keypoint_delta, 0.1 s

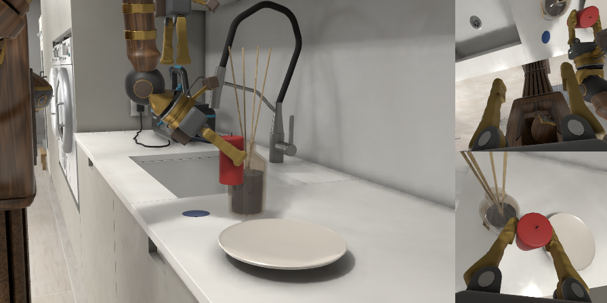R 13 158 856, 77 61 16, 21 0 -98, 44. L -114 -21 989, 0 100 0, 41 0 -91, 100. Camera 303, 0 18 98, 100 -1 0

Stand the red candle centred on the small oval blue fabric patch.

R448512547503501488497501507 L499500500502499500502500500
